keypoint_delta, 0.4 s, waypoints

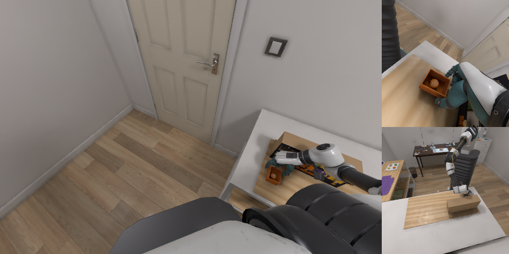R 413 709 289, -6 99 -12, -87 0 49, 43, tips 15 7 124, 15 86 125, 7 43 74, -10 40 66, -22 39 59. Base. Camera 745, 0 78 62, 100 0 0

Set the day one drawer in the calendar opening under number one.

R500500500479500512523500487t500507500i500488500m500500500r500500499l500500500 B500500500
